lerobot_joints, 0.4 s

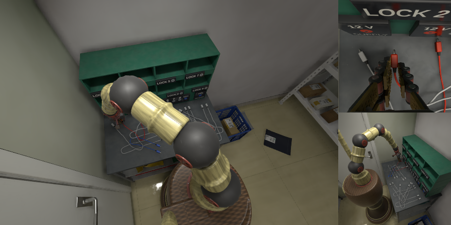R joints -37 35 40 73 -23 22 54, 589 378 885, 25 1 -97, 7 -100 1, 12. Torso joints 350. Base. Camera 44 180 1824, 48 -13 -87, -26 -97 0
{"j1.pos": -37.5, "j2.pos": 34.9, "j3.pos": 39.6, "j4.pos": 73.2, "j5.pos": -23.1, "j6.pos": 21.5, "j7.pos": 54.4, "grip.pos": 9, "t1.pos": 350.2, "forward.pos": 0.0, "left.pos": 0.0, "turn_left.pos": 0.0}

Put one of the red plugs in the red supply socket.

{"j1.pos": -40.7, "j2.pos": 39.6, "j3.pos": 36.2, "j4.pos": 66.7, "j5.pos": -20.9, "j6.pos": 27.2, "j7.pos": 58.4, "grip.pos": 0, "t1.pos": 350.3, "forward.pos": -0.1, "left.pos": 0.0, "turn_left.pos": 0.0}
